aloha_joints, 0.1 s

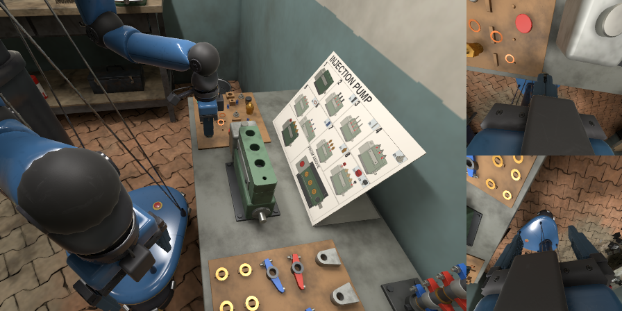R joints 30 -8 121 0 -113 0, 332 -360 182, 0 0 -100, -50 -87 0, 94. L joints -25 -4 101 0 -96 38, 379 79 88, 0 0 -100, 23 -97 0, 5. Torso joints 795. Base. Camera 476 -474 590, -2 67 -74, 100 7 3
[-0.430, -0.078, 1.755, -0.002, -1.674, 0.665, 0.05, 0.520, -0.145, 2.117, 0.001, -1.973, 0.004, 1.00, 0.795, 0.000, 0.000, 0.000]

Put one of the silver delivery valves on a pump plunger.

[-0.469, 0.013, 1.784, 0.000, -1.796, 0.704, 0.00, 0.520, -0.145, 2.118, 0.001, -1.973, 0.004, 1.00, 0.795, 0.000, 0.000, 0.000]
